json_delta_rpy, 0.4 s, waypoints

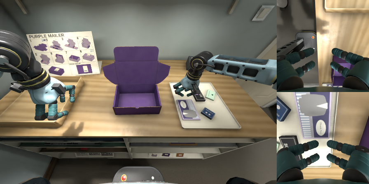R 505 -263 63, 1 0 -100, 0 100 0, 16, tips 19 -16 109, 19 16 109, -19 17 109, -19 -16 109. L 330 269 191, 0 -1 -100, 100 0 0, 36, tips 19 26 111, 19 -26 111, -19 -26 111, -19 26 111. Base. Head 0 49. Camera 132 1 511, 66 0 -75, 0 -100 0

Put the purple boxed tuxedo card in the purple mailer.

{"right": {"position": {"x": -54.2, "y": -47.4, "z": 52.6}, "rotation": {"roll": 0.0, "pitch": 0.6, "yaw": 0.9}, "thumb": {"thumb_x": 0.0, "thumb_y": -0.3, "thumb_z": -0.8}, "index": {"index_x": 0.0, "index_y": 0.0, "index_z": 0.1}, "middle": {"middle_x": 0.0, "middle_y": 0.1, "middle_z": -0.1}, "ring": {"ring_x": 0.0, "ring_y": 0.3, "ring_z": -0.3}}, "left": {"position": {"x": 0.1, "y": -0.6, "z": 0.5}, "rotation": {"roll": 0.3, "pitch": 0.0, "yaw": 0.5}, "thumb": {"thumb_x": 0.0, "thumb_y": 0.5, "thumb_z": 0.1}, "index": {"index_x": 0.0, "index_y": -0.7, "index_z": 0.5}, "middle": {"middle_x": 0.0, "middle_y": -0.7, "middle_z": 0.2}, "ring": {"ring_x": 0.0, "ring_y": -0.5, "ring_z": -0.3}}, "base": {"forward": 0.1, "left": 0.1, "turn_left": 0.0}, "head": {"pan": -0.1, "tilt": -0.2}}
